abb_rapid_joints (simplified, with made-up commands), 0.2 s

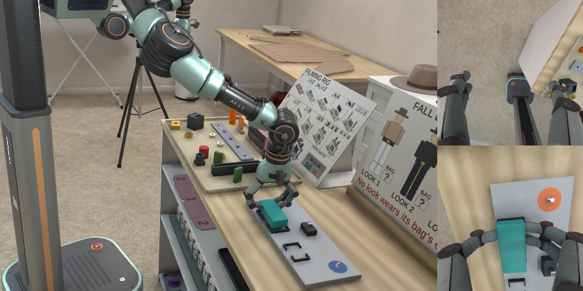R joints -11 59 52 77 -64 -18, 287 -675 37, 4 10 -99, 93 -36 1, 37, tips 0 -25 130, 12 28 130, -12 29 130. L joints 33 -8 83 -7 -115 91, 567 183 218, 0 0 -100, 0 -100 0, 126, tips 0 75 145, 12 -74 147, -12 -74 147. Torso joints 846. Base. Camera -445 -1355 643, 58 71 -41, 79 -60 8
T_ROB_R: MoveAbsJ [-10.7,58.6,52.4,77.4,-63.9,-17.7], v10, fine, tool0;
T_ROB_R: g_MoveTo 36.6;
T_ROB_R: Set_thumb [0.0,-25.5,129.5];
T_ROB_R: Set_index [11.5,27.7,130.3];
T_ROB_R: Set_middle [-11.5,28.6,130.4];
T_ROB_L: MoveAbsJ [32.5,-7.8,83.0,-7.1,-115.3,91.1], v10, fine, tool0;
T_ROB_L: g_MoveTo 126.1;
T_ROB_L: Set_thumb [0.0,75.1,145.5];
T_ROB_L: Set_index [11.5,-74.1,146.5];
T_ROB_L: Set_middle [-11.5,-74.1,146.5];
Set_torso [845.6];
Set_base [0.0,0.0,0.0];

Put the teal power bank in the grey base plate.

T_ROB_R: MoveAbsJ [-10.4,58.5,52.1,76.6,-63.8,-17.6], v20, fine, tool0;
T_ROB_R: g_MoveTo 21.3;
T_ROB_R: Set_thumb [0.0,-12.6,122.7];
T_ROB_R: Set_index [11.5,17.4,127.1];
T_ROB_R: Set_middle [-11.5,18.3,126.9];
T_ROB_L: MoveAbsJ [32.5,-7.8,83.1,-7.1,-115.3,91.1], v10, fine, tool0;
Set_base [0.1,0.0,0.0];
